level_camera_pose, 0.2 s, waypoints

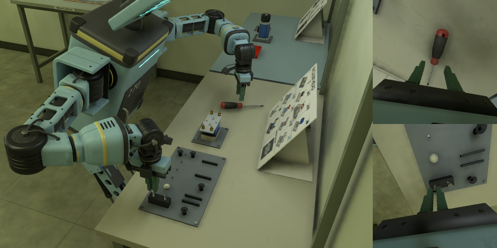R -99 782 776, 1 100 1, 93 -1 -36, 10. L 252 786 1364, 0 100 0, -10 0 100, 48. Base. Camera 856, 0 57 82, 100 -1 0
R475696444501600501593499464010 L563696591500600500490500600048 B500500500

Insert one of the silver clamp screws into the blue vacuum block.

R476688444501600501593499464000
